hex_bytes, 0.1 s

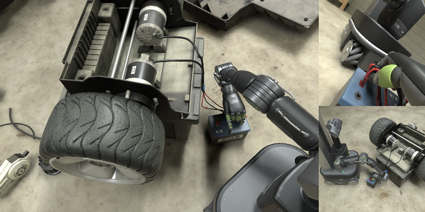R 241 986 446, 17 92 -35, 12 -37 -92, 0, tips 17 54 110, 19 67 113, 6 50 62, -12 48 56, -37 112 79. Camera 1119, -9 88 47, 99 10 0

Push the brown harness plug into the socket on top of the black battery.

8007FA800800800800FFF800800800800800800800800800800800800800800800
